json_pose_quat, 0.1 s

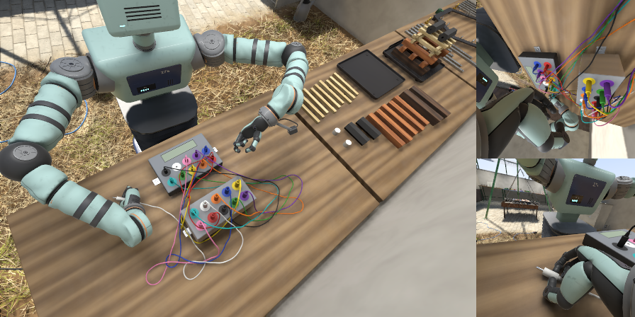R 467 -252 817, -37 -46 -81, -78 62 0, 1, tips 16 28 90, 17 48 91, 6 36 61. L 564 116 1029, 63 -77 -10, 60 40 70, 11, tips 14 -23 90, 14 -56 92, 5 -37 62. Base. Camera 796 -108 1584, -35 33 -88, 47 87 14
{"right": {"position": [0.467, -0.252, 0.817], "rotation": [0.279, 0.412, -0.857, 0.135], "gripper": 0.001, "thumb": [0.016, 0.028, 0.090], "index": [0.017, 0.048, 0.091], "middle": [0.006, 0.036, 0.061]}, "left": {"position": [0.564, 0.116, 1.029], "rotation": [0.671, 0.546, 0.500, -0.038], "gripper": 0.011, "thumb": [0.014, -0.023, 0.090], "index": [0.014, -0.056, 0.092], "middle": [0.005, -0.037, 0.062]}, "base": [0.000, 0.000, 0.000]}

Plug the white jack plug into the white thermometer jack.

{"right": {"position": [0.467, -0.251, 0.818], "gripper": 0.000, "thumb": [0.017, 0.043, 0.082], "index": [0.018, 0.034, 0.081], "middle": [0.006, 0.036, 0.058]}, "left": {"position": [0.564, 0.116, 1.030], "middle": [0.005, -0.036, 0.062]}, "base": [0.000, 0.000, 0.001]}
